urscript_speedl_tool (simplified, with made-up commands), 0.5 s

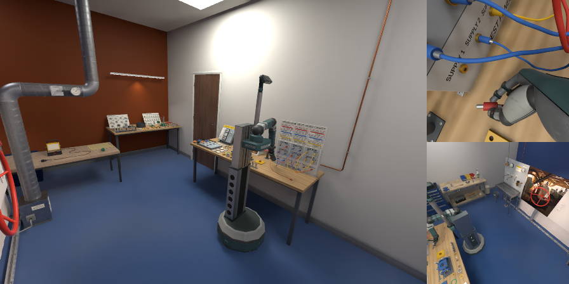R 821 849 2202, -2 57 82, 55 69 -46, 1, tips 13 35 123, 21 58 126, 6 45 62. Base. Camera 1711, 2 28 96, 100 -5 0

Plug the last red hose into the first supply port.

speedl(in_tool([0.082, 0.049, -0.017, -0.06, 0.11, 0.13]), a=5)
rq_move(255)
set_thumb([0.001, -0.023, 0.011])
set_index([-0.004, 0.021, 0.011])
set_middle([0.000, 0.000, 0.000])
set_base([0.000, 0.000, 0.000])
